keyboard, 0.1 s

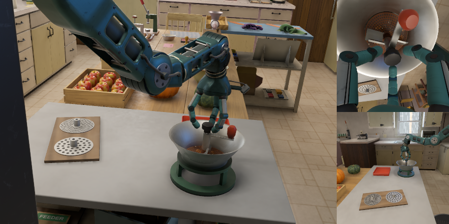R 139 448 956, -9 98 -17, -45 -19 -87, 45, tips 0 -31 153, 27 16 153, -27 15 153. Base. Camera 1430, 2 40 92, 100 -5 0

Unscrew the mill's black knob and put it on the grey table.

> x3 thumb 0 2 0 index -2 -1 0 middle 2 -1 0
